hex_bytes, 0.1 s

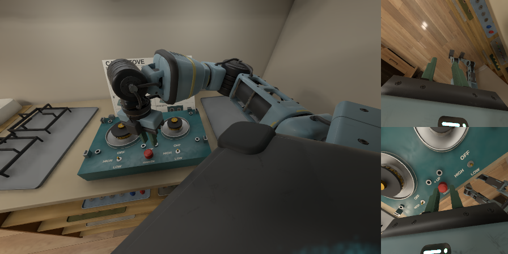R -136 334 262, -1 100 0, 95 1 -32, 25. L -423 252 -128, 0 100 0, 71 0 71, 38. Base. Head -46 46. Camera 472, 0 72 70, 100 0 0

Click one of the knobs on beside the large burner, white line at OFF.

9018A17E67F58188C2C5D800800800800800800A81800800800800800
